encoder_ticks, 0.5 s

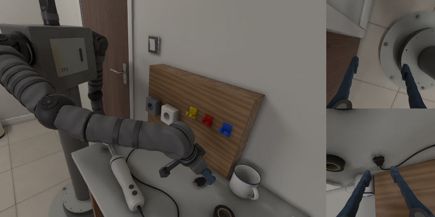R joints 70 16 -61 37 -114 68 -61, 799 -126 873, 37 47 -80, -79 62 1, 57. L joints -17 5 -11 36 0 -13 0, 63 254 284, 12 0 -99, -32 -95 -4, 124. Camera 784 -581 1338, -29 84 -46, 93 36 7
2841,2227,1350,2465,749,2825,1350,57,1853,2100,1918,2452,2048,1904,2048,124

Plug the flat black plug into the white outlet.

2831,2211,1349,2436,751,2808,1337,48,1852,2100,1918,2452,2048,1905,2048,124
